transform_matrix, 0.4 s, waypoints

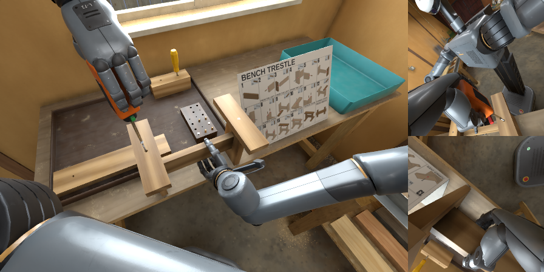R 438 104 946, 75 66 -3, -2 -2 -100, 63, tips 17 7 124, 27 86 125, 6 87 125, -16 87 121. L 324 237 1243, 0 -1 -100, 53 85 -1, 35, tips 17 -21 123, 26 -73 125, 6 -73 125, -14 -67 121. Base. Camera 120 21 1465, 57 17 -80, 29 -96 0
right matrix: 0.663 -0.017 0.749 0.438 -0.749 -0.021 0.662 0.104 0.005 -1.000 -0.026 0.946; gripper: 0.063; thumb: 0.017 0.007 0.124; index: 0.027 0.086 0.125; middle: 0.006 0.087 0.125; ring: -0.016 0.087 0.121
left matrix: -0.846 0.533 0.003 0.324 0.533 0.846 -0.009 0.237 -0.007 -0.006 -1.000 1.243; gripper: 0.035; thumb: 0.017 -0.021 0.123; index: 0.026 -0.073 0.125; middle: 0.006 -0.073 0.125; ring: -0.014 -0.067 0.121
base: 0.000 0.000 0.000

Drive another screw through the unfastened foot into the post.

right matrix: 0.663 -0.027 0.749 0.437 -0.749 -0.025 0.662 0.103 0.001 -0.999 -0.037 0.942; gripper: 0.048; thumb: 0.022 0.056 0.111; index: 0.028 0.060 0.121; middle: 0.003 0.070 0.121; ring: -0.019 0.080 0.121
left matrix: -0.846 0.533 0.003 0.324 0.532 0.846 -0.008 0.237 -0.007 -0.005 -1.000 1.230; gripper: 0.021; thumb: 0.023 -0.062 0.106; index: 0.024 -0.047 0.116; middle: 0.006 -0.052 0.117; ring: -0.015 -0.067 0.121
base: 0.000 0.000 0.001
